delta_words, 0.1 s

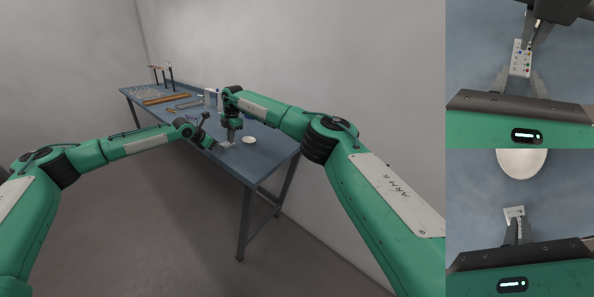R 37 369 618, -2 100 1, 54 2 -84, 7. L -16 389 594, 64 64 42, 55 0 -84, 39. Camera 1265, 0 56 83, 100 0 0

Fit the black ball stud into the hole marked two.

R left 10 up 1 away 5 tipaway 0 open 1 L right 0 tipaway 0 close 8
